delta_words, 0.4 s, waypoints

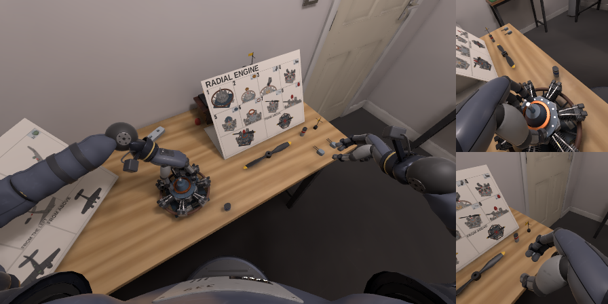R 331 453 326, -51 79 35, 57 0 82, 29, tips 15 25 124, 24 69 125, 7 68 126, -10 40 66, -21 39 60. L -147 544 266, 9 94 -32, -94 -3 -34, 34, tips 15 -13 124, 15 -79 125, 7 -44 64, -10 -42 58, -22 -41 52. Base. Head 0 54. Camera 625, 0 81 58, 100 0 0

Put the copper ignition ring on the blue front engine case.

R right 0 open 1t500500500i500500500m500499500r500500500l500501499 L right 0 tipaway 0 open 7t500505500i500495500m500500500r500501500l500500500 B500500500 E501500
